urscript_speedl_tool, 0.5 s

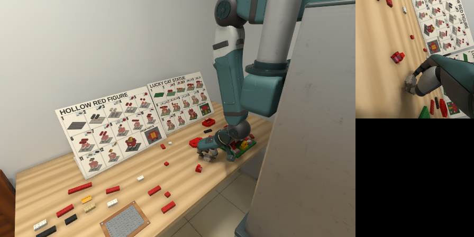R 118 512 590, 13 95 30, -92 0 39, 15, tips 15 25 124, 15 66 126, 7 44 69. Base. Camera 533, -1 47 88, 100 3 0

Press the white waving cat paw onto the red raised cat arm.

speedl(in_tool([-0.013, -0.001, -0.033, 0.00, 0.00, -0.01]), a=5)
rq_move(255)
set_thumb([0.001, 0.013, -0.004])
set_index([0.003, -0.012, -0.005])
set_middle([0.000, 0.000, -0.007])
set_base([0.000, 0.000, 0.000])
